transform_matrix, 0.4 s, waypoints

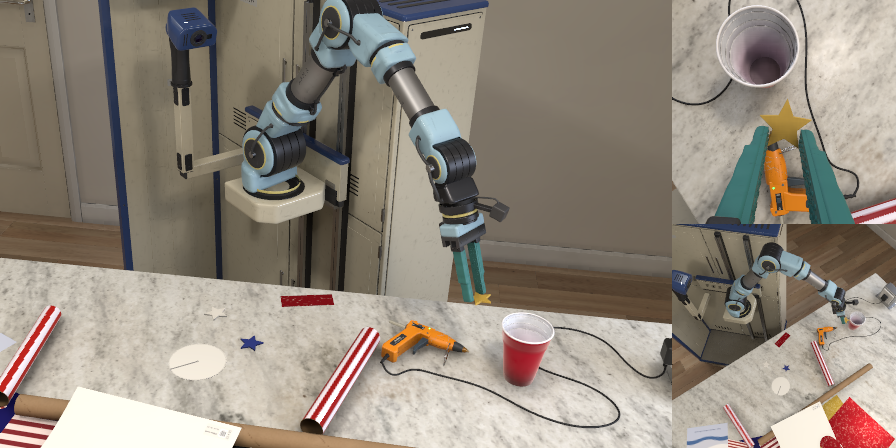R 784 -122 161, 35 4 -94, 13 -99 0, 27. Camera 1565 -1112 966, -67 56 -48, 62 78 4
matrix: 0.929 0.132 0.345 0.784 0.125 -0.991 0.044 -0.122 0.348 0.002 -0.937 0.161; gripper: 0.027

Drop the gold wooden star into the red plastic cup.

matrix: 0.925 0.086 0.370 0.850 0.083 -0.996 0.025 -0.083 0.371 0.008 -0.929 0.149; gripper: 0.021
